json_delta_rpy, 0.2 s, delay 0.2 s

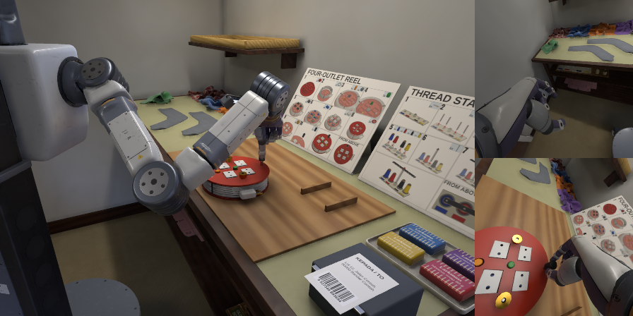R 155 -625 890, 1 -3 -100, 99 11 1, 5, tips 15 32 124, 16 61 125, 6 44 69, -10 40 61, -21 40 56. L 422 360 1030, -10 -36 -93, -97 23 2, 27, tips 15 -14 124, 21 -77 125, 6 -34 76, -9 -32 67, -20 -34 61. Base. Camera -668 -691 1225, 91 15 -39, 17 -99 0

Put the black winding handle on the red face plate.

{"right": {"position": {"x": -0.6, "y": 0.1, "z": -1.6}, "rotation": {"roll": 0.7, "pitch": 0.1, "yaw": -5.8}, "grip": 0.00, "middle": {"middle_x": 0.0, "middle_y": 0.1, "middle_z": -1.8}, "ring": {"ring_x": 0.1, "ring_y": 0.9, "ring_z": -1.6}, "little": {"little_x": -0.5, "little_y": 1.0, "little_z": -1.2}}}
